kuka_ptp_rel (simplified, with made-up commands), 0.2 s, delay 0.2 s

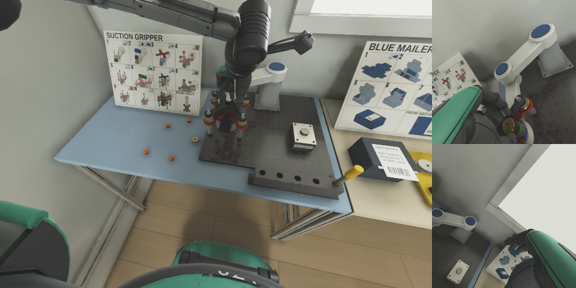R joints 117 45 -53 94 78 -114 42, 477 -213 498, 0 -1 -100, 100 0 0, 96, tips 15 -12 123, 21 106 124, 4 106 125, -13 107 122, -28 104 102. L joints 127 24 -115 107 75 -77 103, 518 37 194, 0 -1 -100, -95 -33 0, 27, tips 15 -26 124, 24 -68 126, 6 -68 125, -10 -40 66, -21 -39 60. Torso joints 230. Base. Head 11 45. Camera 139 15 480, 59 14 -80, 19 -98 -3

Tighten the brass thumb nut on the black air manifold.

R: PTP_REL {A1 0.15, A2 -0.09, A3 0.01, A4 -0.14, A5 -0.01, A6 -0.07, A7 -0.05}
L: PTP_REL {A1 -2.26, A2 -7.13, A3 -0.27, A4 -12.45, A5 9.45, A6 -9.67, A7 14.68}
L: GRIP(27.5)
